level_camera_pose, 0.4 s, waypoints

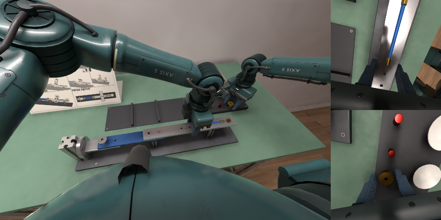R 314 453 418, -1 100 0, -54 -1 84, 40. L 98 392 249, 0 100 0, 18 0 -98, 40. Base. Head -10 50. Camera 485, 0 77 64, 100 0 0
R578613355499600500446499584040 L524598312500600500518500402040 B500500500 E500500

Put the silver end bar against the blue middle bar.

R578613354499600500446499584000 L524598312500600500518500402057
